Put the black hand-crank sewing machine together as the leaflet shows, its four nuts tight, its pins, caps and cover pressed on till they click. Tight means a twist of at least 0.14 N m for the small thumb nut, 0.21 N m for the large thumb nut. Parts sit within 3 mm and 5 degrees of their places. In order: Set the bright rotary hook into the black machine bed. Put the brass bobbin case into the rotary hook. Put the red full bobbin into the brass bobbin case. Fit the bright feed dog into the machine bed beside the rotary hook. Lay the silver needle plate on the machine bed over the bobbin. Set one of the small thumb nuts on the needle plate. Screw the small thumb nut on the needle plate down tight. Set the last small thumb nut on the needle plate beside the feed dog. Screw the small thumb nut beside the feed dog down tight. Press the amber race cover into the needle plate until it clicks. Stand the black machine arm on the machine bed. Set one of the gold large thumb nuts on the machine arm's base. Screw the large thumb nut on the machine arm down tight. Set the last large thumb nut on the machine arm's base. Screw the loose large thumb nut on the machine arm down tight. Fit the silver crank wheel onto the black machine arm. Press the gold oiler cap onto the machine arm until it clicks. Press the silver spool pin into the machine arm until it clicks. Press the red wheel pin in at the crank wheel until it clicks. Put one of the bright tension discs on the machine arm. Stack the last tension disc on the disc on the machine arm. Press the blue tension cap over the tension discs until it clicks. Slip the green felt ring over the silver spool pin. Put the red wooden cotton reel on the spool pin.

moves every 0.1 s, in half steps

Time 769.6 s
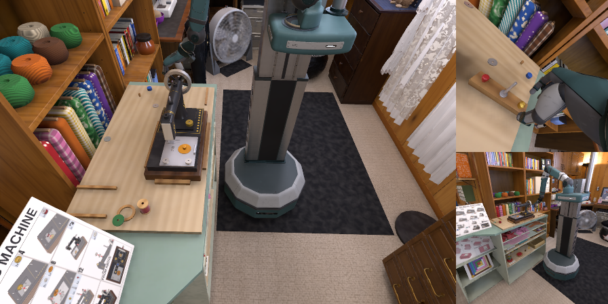C549 R443665509498600501401498510031t515514624i515575625m507544575e499529507

Rt500510500i500495500
Rt500509500i500495500
Rt500500499i500497500
Rt500505499i501490498m500500498
Rt500501500i500499500m499500500
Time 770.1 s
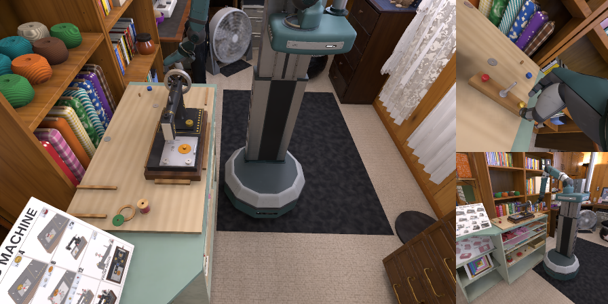C549 R443665509498600501401498510017t515522624i516565625m507543574e499529507

R502502498t501508499i501494499m500500498
Rt500501501i499504501m500500501
Rt500504499i500497499m500501500
R500500498t499498501i499504501m500500501
hold
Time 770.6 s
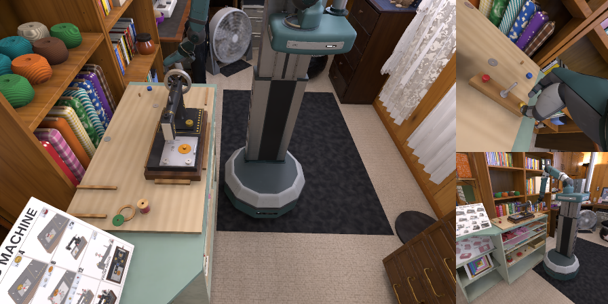C549 R443665509498600501401498510014t515526624i515566625m506544574e499529507

hold
hold
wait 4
R506514500
R510526502
R508528502
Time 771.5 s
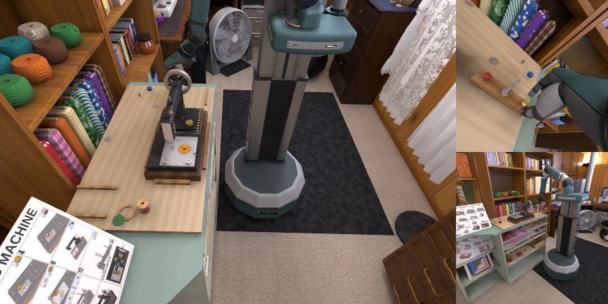C549 R443667509498600501401498510017t515524625i515568626m506544574e498531507

R504524500
R502516500
hold
hold
hold
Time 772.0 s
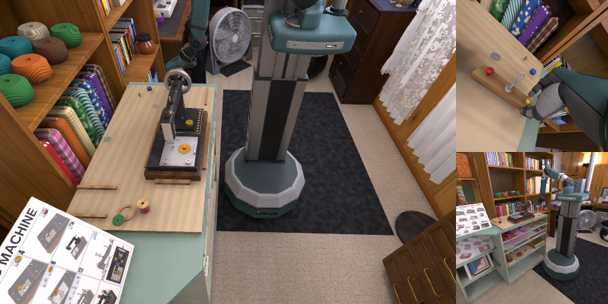C549 R444670509498600501401498510017t515524625i515568626m506543574e496534507

Rt500507500i500494500
hold
Ri500494500
Rt500506500i501493500
Rt500505500i501494500
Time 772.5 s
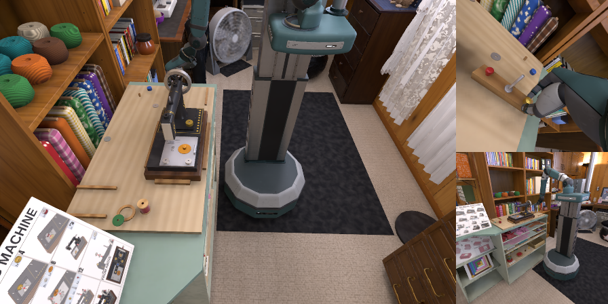C549 R444670509498600501401498510006t515532625i515562626m506543574e496534507

Rt500505500i501493500
Rt500507498i501491497
Rt502521492i504478491m500500498
Rt504533483i507466481m500500497
Rt505537481i507463479
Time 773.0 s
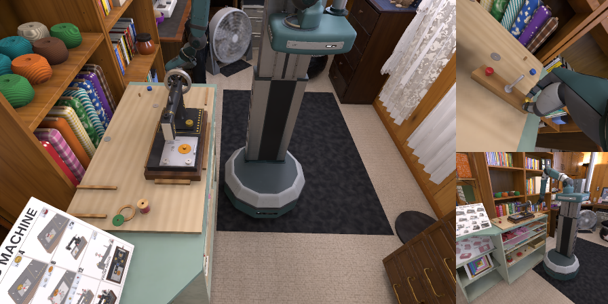C549 R444670509498600501401498510001t514535624i518559626m506544572e496534507

Rt506537481i505462478m500500497
Ri507463479m500500497
Rt508537481m500500497
Rm500500497
hold
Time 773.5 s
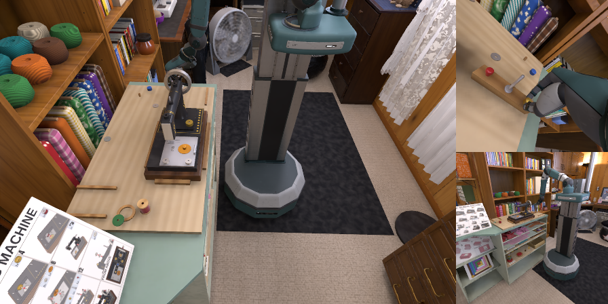C549 R444670509498600501401498510001t513535624i516558626m507544569e496534507

R502496500t509536481m500500497
R502486500502498500500
R502476500
R502468500m500501497
R502456500
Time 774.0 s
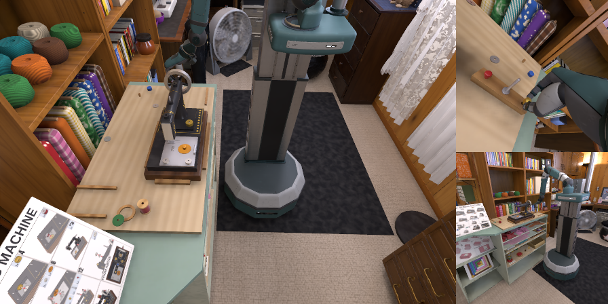C549 R444667509498600501400498509001t514535624i516558626m507544565e499530507

R502442500500500498500
R502424498
R502408498
R502396500
R502390500
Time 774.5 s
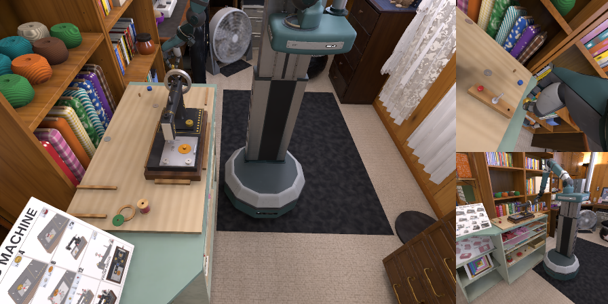C549 R444645509499600501400498509001t514535624i516558626m507545563e511514506

R502388494500498500500
R502392482500496500500
R503404460500492500500
R509422432500486500500
R510446408500480500500
